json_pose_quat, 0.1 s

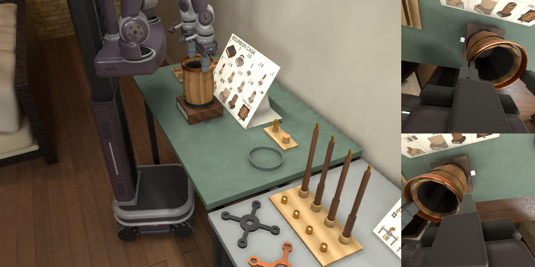R 314 -130 1043, -3 6 -100, 35 -93 -6, 0. L 261 12 1044, 1 -1 -100, 35 -94 1, 3. Base. Camera 264 -1421 1684, 1 80 -60, 100 -4 -4
{"right": {"position": [0.314, -0.130, 1.043], "rotation": [0.030, -0.983, -0.180, 0.008], "gripper": 0.000}, "left": {"position": [0.261, 0.012, 1.044], "rotation": [0.007, 0.984, 0.177, 0.003], "gripper": 0.003}, "base": [0.000, 0.000, 0.000]}

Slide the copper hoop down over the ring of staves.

{"right": {"position": [0.313, -0.127, 1.043]}, "left": {"rotation": [0.008, 0.984, 0.177, 0.004], "gripper": 0.000}}
